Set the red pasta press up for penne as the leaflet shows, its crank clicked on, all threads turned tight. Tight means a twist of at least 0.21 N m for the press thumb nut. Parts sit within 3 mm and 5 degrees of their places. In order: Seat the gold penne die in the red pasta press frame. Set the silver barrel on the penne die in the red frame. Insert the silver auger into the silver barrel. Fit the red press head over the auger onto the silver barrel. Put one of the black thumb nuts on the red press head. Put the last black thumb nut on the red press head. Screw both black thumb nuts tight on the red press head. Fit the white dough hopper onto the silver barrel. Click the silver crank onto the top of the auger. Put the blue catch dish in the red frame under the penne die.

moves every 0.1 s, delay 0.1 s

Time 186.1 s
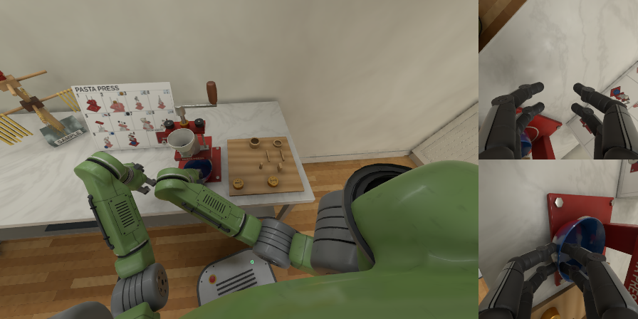C554 R453646335497585552495448585000t518491646i518507646m482507647r482491646e522617273 L403638332483589541424461552045t519531647i518470647m482469647r482530647e441623247

hold
R501500499t500506497i500491496m500490495r500509496
R501500500t500502499i500497499m500497499r500503499
R500500503502500500500t500499500i500501500m500501500r500499500
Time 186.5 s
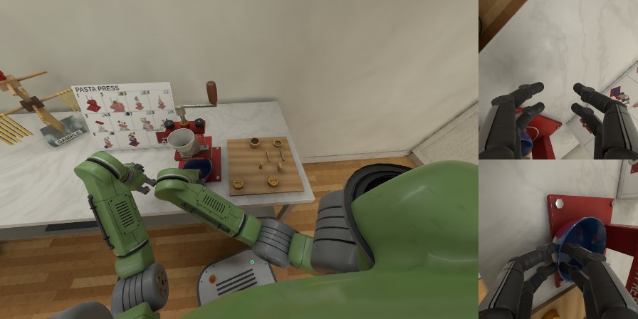C554 R453646335497585552495448585000t518491646i518507646m482507647r482492646e522617273 L403638332483589541424461552045t519531647i518470647m482469647r482530647e441623247

R500500507505500501500t500499500i500501500m500501500r500498500
R500500511507500501500t500498500i500502500m500502500r500498500
R500500513508500501500t500497500i500502500m500502500r500497500
R500501513508500500500t500496500i500504500m500504500r500496500
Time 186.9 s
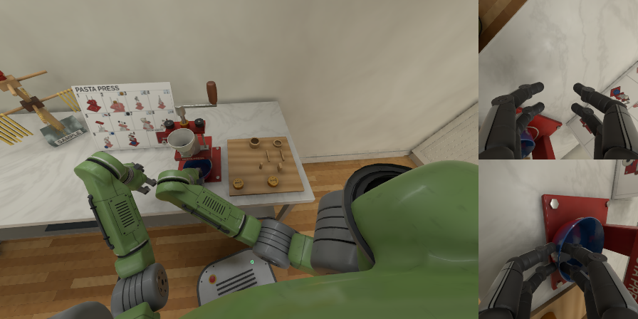C554 R453646338497582557496443582003t518490646i518509647m482509647r482490646e522618273 L403637332483589541424461552045t519531647i518470647m482469647r482530647e441623247

R500501511508499500500t500496500m500503500r500496500
R500500507t500498500
R500499502503500501500
hold
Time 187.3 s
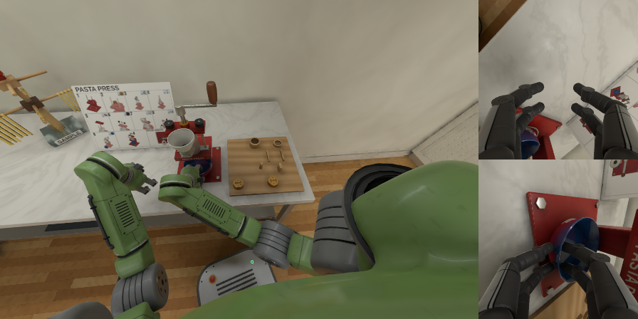C554 R452647343496577564495436577011t518485646i518512646m482512647r482486646e522620273 L403638332483589541424461552045t519531647i518470647m482469647r482530647e441623247

Rr500501500
Rt500501500i500502500m500502500
hold
R501499500r500499500
hold
R501500500
hold
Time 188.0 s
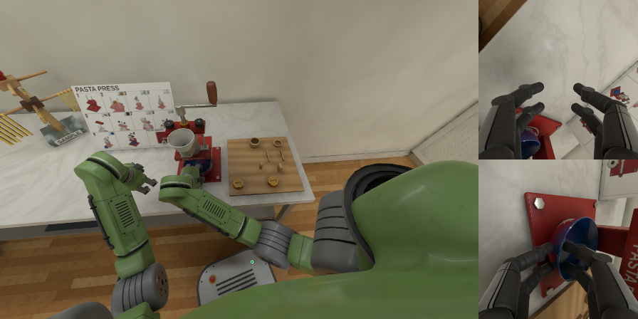C554 R452646343496576565496435576012t518486646i518514647m482514647r482485647e522620272 L403638332483589541424461552045t519531647i518470647m482469647r482530647e441623247

hold
Rr500501500
R501499501
R501499503
R501499504
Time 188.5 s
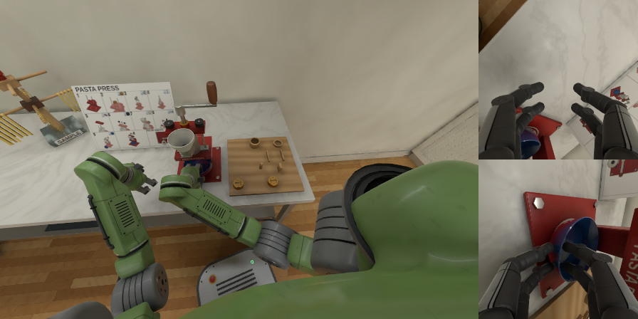C554 R452647343496576565496435576012t518486646i518514647m482514647r482485647e522620272 L403637332483589541424461552045t519531647i518470647m482469647r482530647e441623247

R501499505t500499501
R501499504
hold
hold
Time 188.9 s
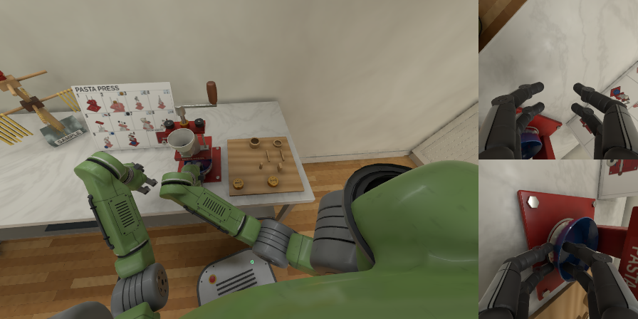C554 R452647345496576565496435576013t518485647i518514647m482514647r482485647e522620273 L403638332483589541424461552045t519531647i518470647m482469647r482530647e441623247

hold
R500499498t500498500i500503500m500503500r500498500
R501499497
R501496495
R501493492
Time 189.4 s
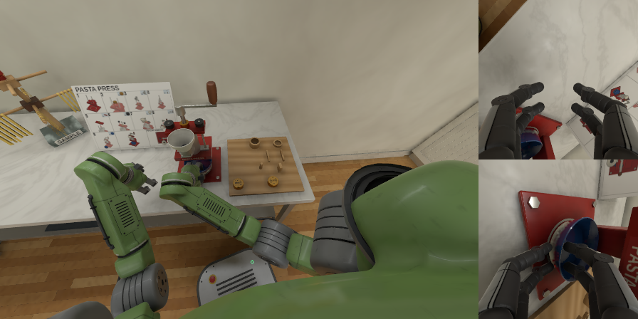C554 R452646344496576565496435576018t518483647i518517647m482517647r482484647e522620273 L403638332483589541424461552045t519531647i518470647m482469647r482530647e441623247

R502487488r500499500
R505484483499500500500
R514480475496500500500
R524478468494500499500
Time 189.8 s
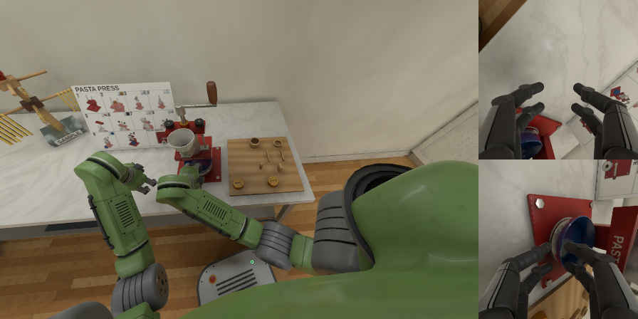C554 R455640338496577563496436577018t518483647i518517647m482517647r482483647e525618271 L403638332483589541424461552045t519531647i518470647m482469647r482530647e441623247

R532476464493500499500e522494490
R534476462492500499500e521497491
R534477462491501499500e520497492
R533478463492501499500e519494493
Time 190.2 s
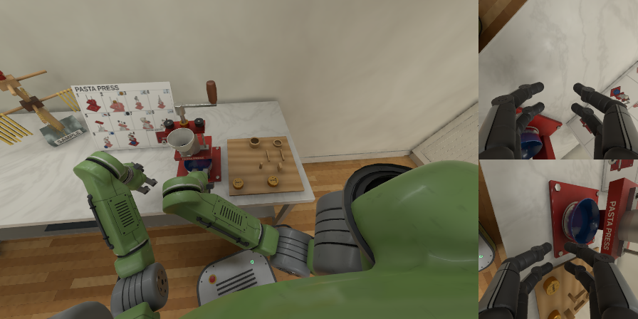C554 R466631324495582556495443582018t518483647i518517647m482517647r482483647e531617268 L403637332483589541424461552045t519531647i518470647m482469647r482530647e440623247

R527482470493501499500e515493494
R520487479495500499500e511492496
R510493489497500499500
R504498495
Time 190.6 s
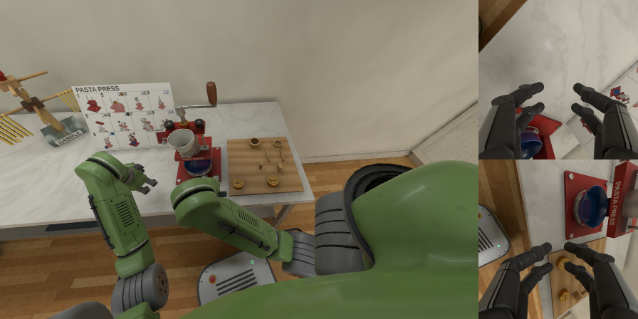C554 R475626314496587550495450586018t518483647i518517647m482517647r482483647e538616265 L403638332483589541424461552045t519531647i518470647m482469647r482530647e440623247

R501500499
hold
hold
hold
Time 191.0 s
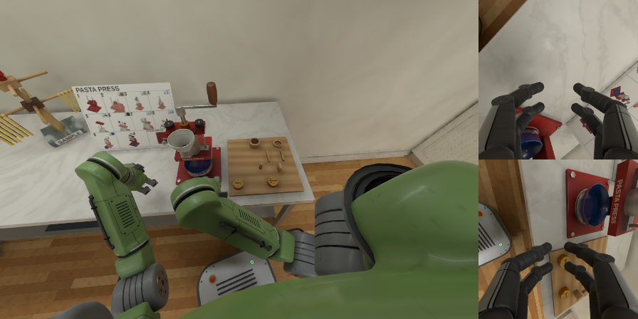C554 R476626313496587549495451587018t518483647i518517647m482517647r482483647e539614265 L403638332483589541424461552045t519531647i518470647m482469647r482530647e441623247

hold
hold
hold
hold
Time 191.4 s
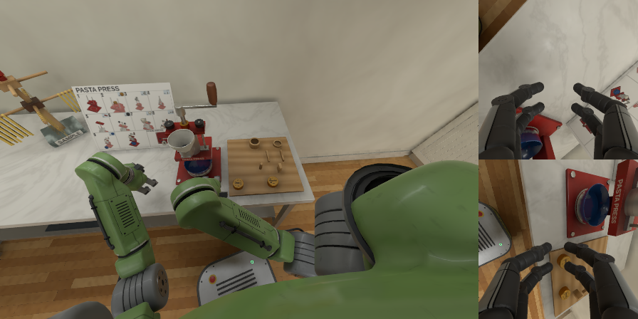C554 R476626313497587549495451587018t518483647i518517647m482517647r482483647e539614265 L403638332483589541424461552045t519531647i518470647m482469647r482530647e441623247

hold
hold
hold
hold
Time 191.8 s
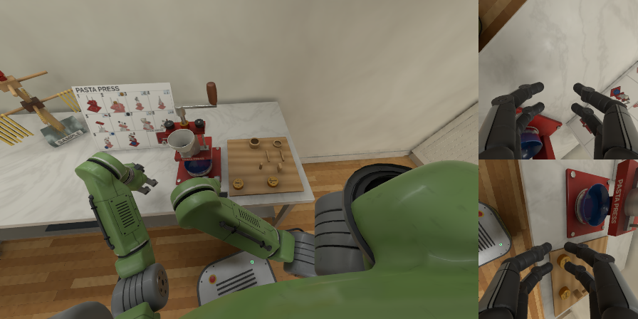C554 R476626313497587549495451587018t518483647i518517647m482517647r482483647e539614265 L403638332483589541424461552045t519531647i518470647m482469647r482530647e441623247

done
